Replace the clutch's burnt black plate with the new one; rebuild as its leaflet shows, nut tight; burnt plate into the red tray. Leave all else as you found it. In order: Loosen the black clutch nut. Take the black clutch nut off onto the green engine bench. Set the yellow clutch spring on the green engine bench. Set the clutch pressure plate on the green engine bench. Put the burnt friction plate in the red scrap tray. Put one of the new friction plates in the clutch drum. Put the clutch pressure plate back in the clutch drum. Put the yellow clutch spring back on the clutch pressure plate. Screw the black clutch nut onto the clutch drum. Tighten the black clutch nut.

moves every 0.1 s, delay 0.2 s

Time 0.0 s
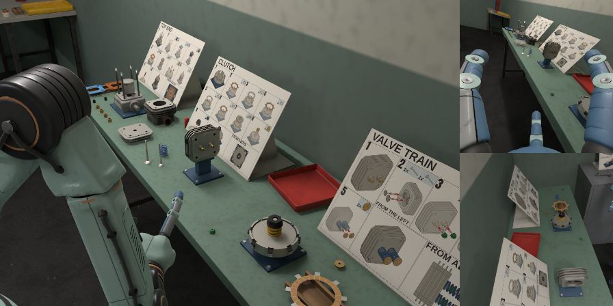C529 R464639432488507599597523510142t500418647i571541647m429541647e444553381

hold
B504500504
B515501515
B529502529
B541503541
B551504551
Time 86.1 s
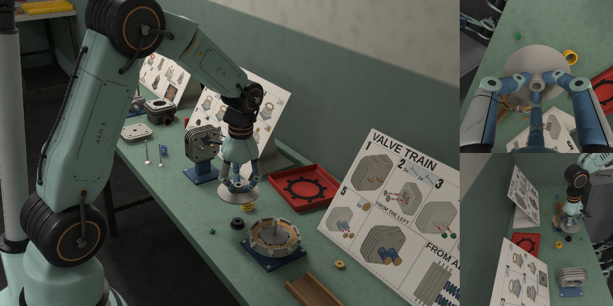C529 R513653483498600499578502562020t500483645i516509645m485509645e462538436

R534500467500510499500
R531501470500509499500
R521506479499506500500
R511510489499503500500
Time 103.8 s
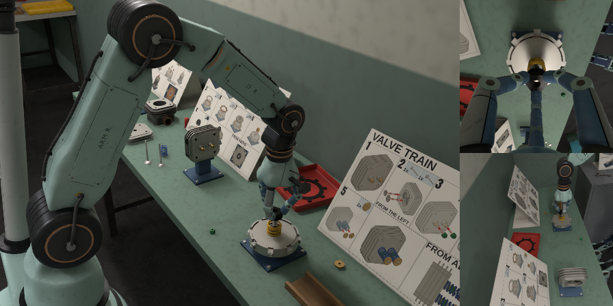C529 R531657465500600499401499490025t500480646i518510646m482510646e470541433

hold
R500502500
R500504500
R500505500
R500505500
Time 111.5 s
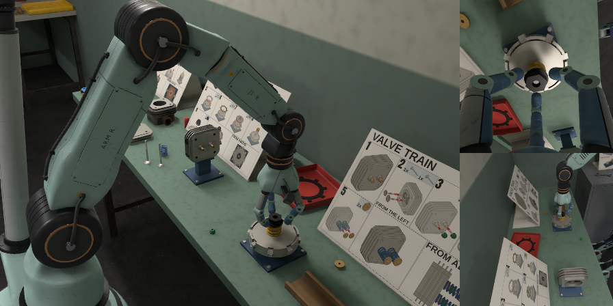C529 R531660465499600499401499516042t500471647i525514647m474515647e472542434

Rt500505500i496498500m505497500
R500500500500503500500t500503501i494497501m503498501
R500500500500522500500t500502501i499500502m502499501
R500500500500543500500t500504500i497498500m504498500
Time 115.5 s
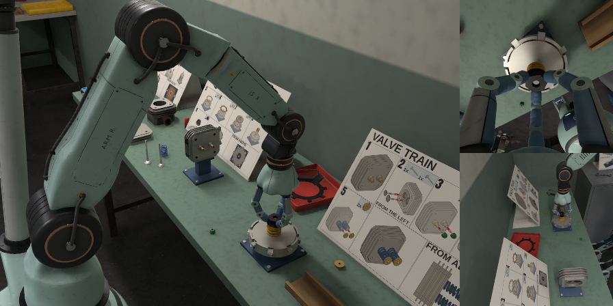C529 R531661465499600499446499416027t500479646i518511646m481511647e472542434

R500499500500469500500t500493500i507504500m494504500
R500500500500454500500
R499501500500448500500
R499500500500448500500i502501500
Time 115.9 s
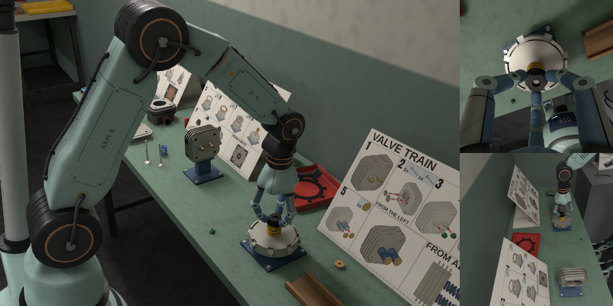C529 R531660465499600499480499402038t500473646i523514647m477513647e472542434

R500500500500448500500
R500500500500446500500
R500500500500446500500
R500500500500447501500
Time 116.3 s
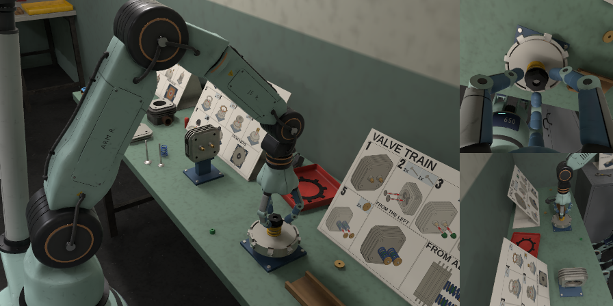C529 R531660465500600499556499417044t500470646i526515647m474515647e471542434

R500500500500448501500
R501500500500447500500
R500500500500447500500
R500500500500447500500
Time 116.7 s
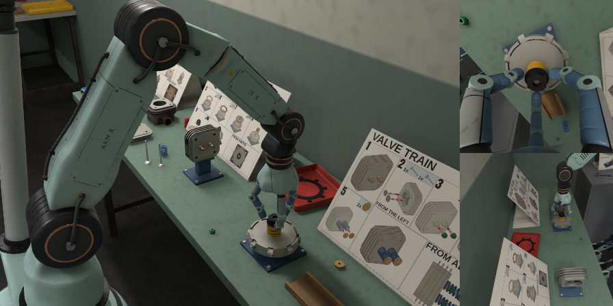C529 R531660465500600499599500484044t500470646i526515647m474515647e472542434

R500500500500448500500
R500500500500447500500
R500500500500447500500
R500500500500447500500
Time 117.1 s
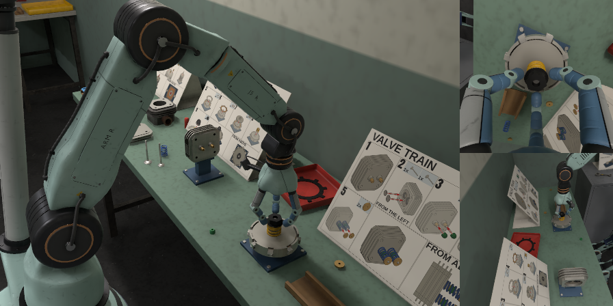C529 R531660465500600499580501560044t500470646i526515647m474515647e471542434

R500500500500446500500
R500500500500447500500
R500500500499448500500
R500500500499447500500
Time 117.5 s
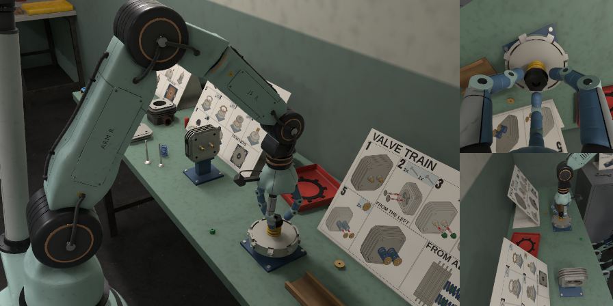C529 R531660465500600500511500599044t500470646i526515647m474515647e471542434

R500500500500447500500
R500500500500447500500
R500500500500447500500
R500500500500447500500
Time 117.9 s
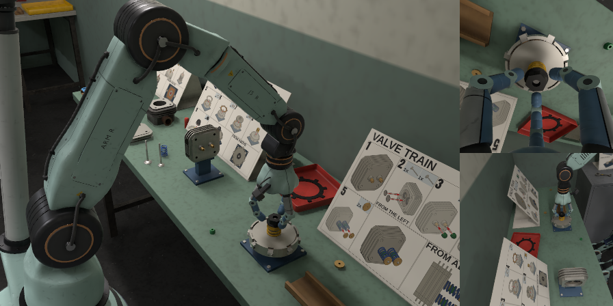C529 R531660465500600499436500577044t500470646i526515647m474515647e471542434

R500500500500447500500
R500500500500450500500t500505500i495497500m506496500
R500500500500468500500t500503500i498499499m502498499
R500500500500487500500t500505498i493496497m507496497
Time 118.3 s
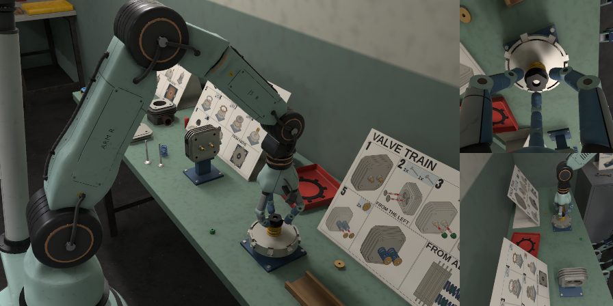C529 R531660465500600499400500507044t500471646i526515647m474515647e472542434

Rt500504500i496497500m505497500
R500500500500504500500i498498501m503498501
R500500500500523500500i499499501m502499501
R500500500500543500500t500504500i496498500m500501500
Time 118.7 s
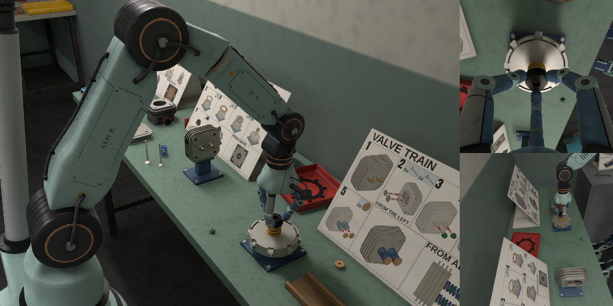C529 R531660465500600499401500489030t500477646i520511646m481511647e472542434

R500500500500554500500t500504500
R500500500500555500500t500503499i496499498m505496498
R500500500500554500500t500507497i490496495m511492495
R500500500500555500500t500511495i485492492m516489492
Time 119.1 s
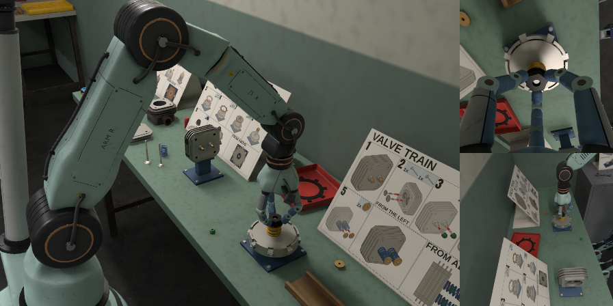C529 R531660465500600499419500559029t500478647i520511647m481512647e472542434

R500500500500555500500t500511495
R500500500500555500500
R500500500500555500500
R500500500500555500500
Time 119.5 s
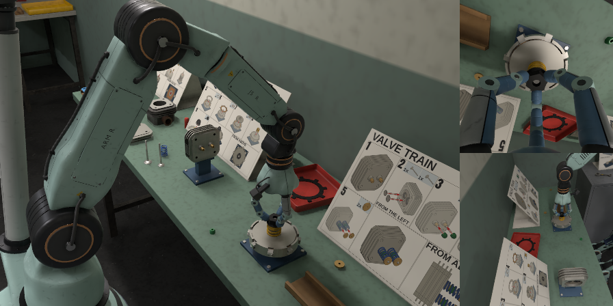C529 R531660465500600499479501598027t500479646i519510646m482511646e472542434

R500500500500555500500
R500500500500555500500
R500500500500555500500
R500500500501554500500
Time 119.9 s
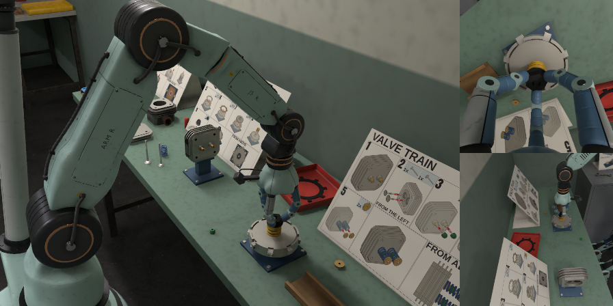C529 R531661465500600499559501581026t500479646i519510646m482511646e472542434

R500500500501555500500
R500500500500555500500
R500500500500555500500
R500500500500555500500
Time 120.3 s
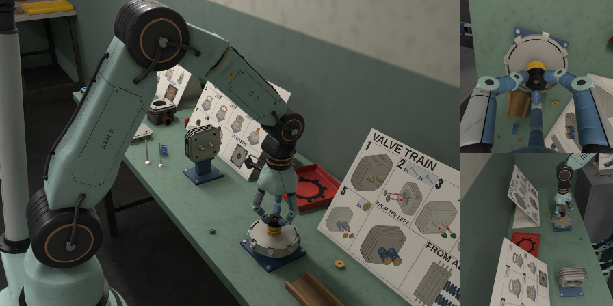C529 R531661465500600499599500512026t500479646i519510646m482510646e472542434

R500500500500555500500
R500500500500555500500
R500500500500555500500
R500500500500554500500
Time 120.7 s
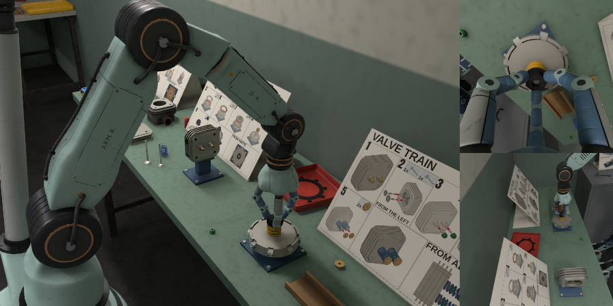C529 R531661465499600499575500434026t500479646i519510646m482510646e472542434

R500500500500555499500
R500500500500555499500
R500500500500555500500
R500500500500551500500
